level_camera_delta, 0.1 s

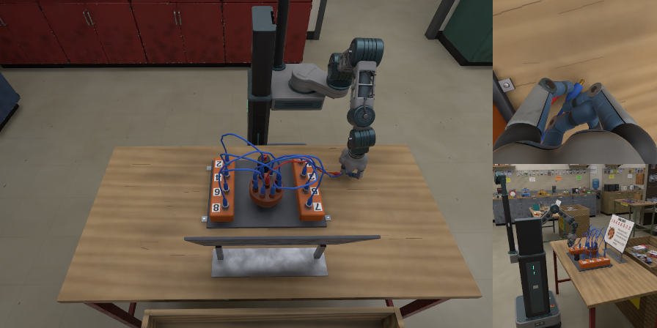R 441 956 719, 14 97 17, 52 7 -85, 11, tips 0 -16 159, -15 0 130, 0 14 157, 23 0 97. Base. Camera 990, 0 78 62, 100 0 0

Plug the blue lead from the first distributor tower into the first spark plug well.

R487472503492497511489t500516492i498500497m500481489r501500502 B500500500
